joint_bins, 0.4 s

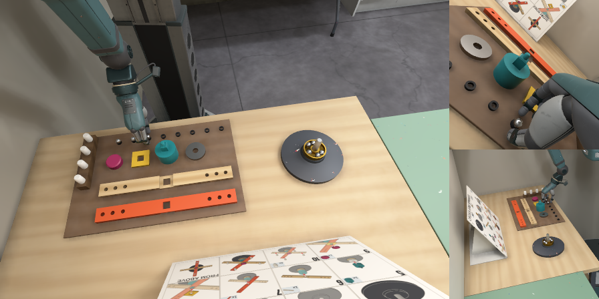R joints -13 72 130 -60 0, 395 95 23, 0 0 -100, 97 23 0, 14, tips 15 27 124, 16 67 125, 7 44 74. Torso joints 820. Base. Camera 774 392 605, -51 -9 -86, -9 99 -5

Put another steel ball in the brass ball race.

128 128 128 128 128 15 128 133 128 128 121 128 128 128 128 128 128 128 128
